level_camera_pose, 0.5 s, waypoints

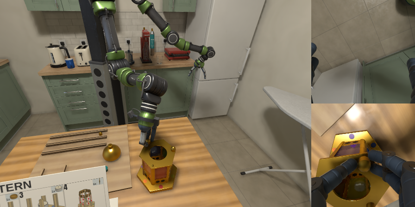R -28 463 430, 0 100 1, 36 -1 93, 17, tips 0 -17 145, 12 16 146, -12 17 147. L 395 531 1306, 0 100 0, -95 0 31, 126, tips 0 75 145, 12 -74 147, -12 -74 147. Base. Camera 1484, 1 54 84, 100 -1 0
R493616357500600501536499593017t500500500i500500500m500500500 L599633576500600500405500531126t500500500i500500500m500500500 B500500500

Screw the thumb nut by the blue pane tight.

R493616357500600500491500600000t500511497i500493498m500491498
